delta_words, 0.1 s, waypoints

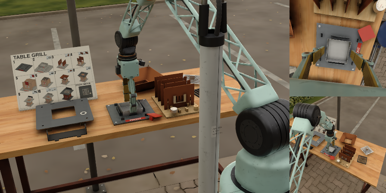R -115 812 1669, -2 100 1, 27 1 -96, 117. Camera 852, -2 42 91, 100 5 0

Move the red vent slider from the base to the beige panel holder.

R up 25 near 4 tipaway 1 cw 4 tipleft 4 close 9
